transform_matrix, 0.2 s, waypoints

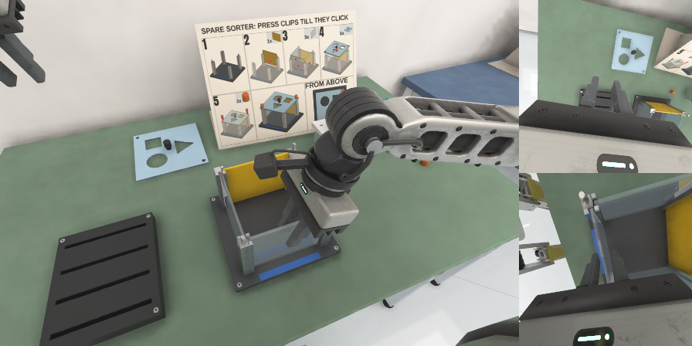R 296 -116 99, -3 30 -95, 99 10 0, 22. L 520 222 297, 34 1 -94, 5 -100 1, 25. Base. Head -14 48. Camera 116 -19 460, 65 -16 -74, -24 -97 0
right matrix: -0.100 0.995 -0.029 0.296 0.950 0.104 0.295 -0.116 0.297 0.002 -0.955 0.099; gripper: 0.022
left matrix: 0.938 0.050 0.344 0.520 0.051 -0.999 0.005 0.222 0.343 0.013 -0.939 0.297; gripper: 0.025
base: 0.000 0.000 0.000
head: -0.245 0.837

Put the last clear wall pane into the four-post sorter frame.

right matrix: -0.100 0.995 -0.029 0.296 0.950 0.104 0.295 -0.116 0.296 0.002 -0.955 0.099; gripper: 0.025
left matrix: 0.938 0.050 0.343 0.520 0.051 -0.999 0.005 0.222 0.343 0.013 -0.939 0.298
